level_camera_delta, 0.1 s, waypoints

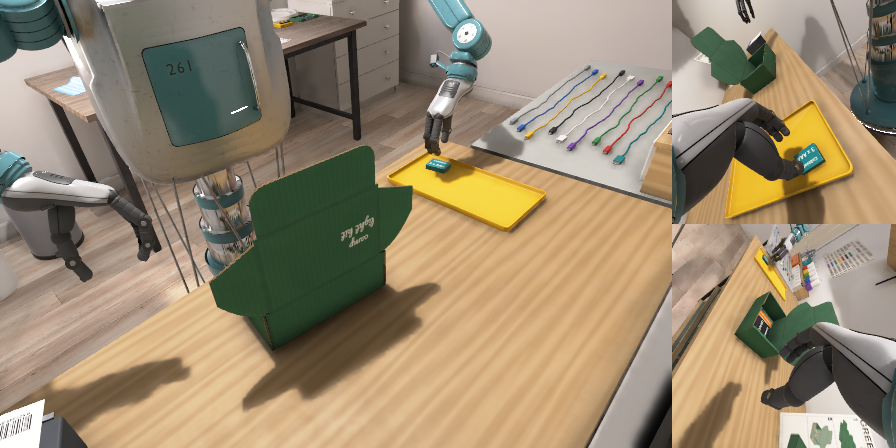R -318 357 434, 22 93 -28, 92 -11 37, 60, tips 15 9 125, 21 84 125, 4 84 125. L 195 465 906, 0 100 0, 57 0 82, 45, tips 15 -17 124, 21 -76 125, 4 -77 125. Base. Camera 537, -5 60 80, 100 8 0

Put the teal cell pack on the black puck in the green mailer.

R500500500501500500499t500501500i500500500m500500500 L500538503500506500491t500495500i500503500m500503500 B500500500
